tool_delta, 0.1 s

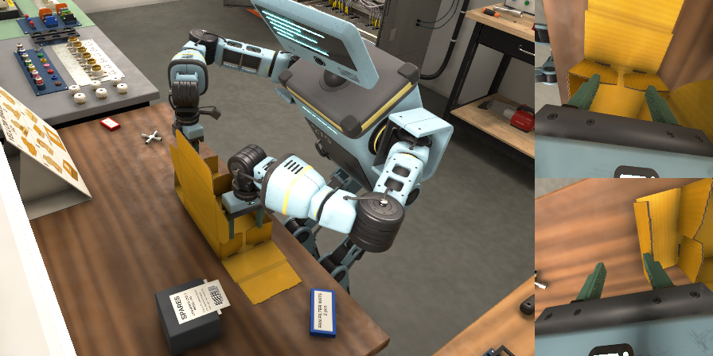R -196 794 1073, 0 100 0, 52 0 -85, 60. L -16 804 776, -1 100 -1, -85 -2 -52, 73. Base. Camera 1688, 3 63 77, 100 -5 0

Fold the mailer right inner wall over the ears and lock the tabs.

R499514497492500500517 L501499513502501500501
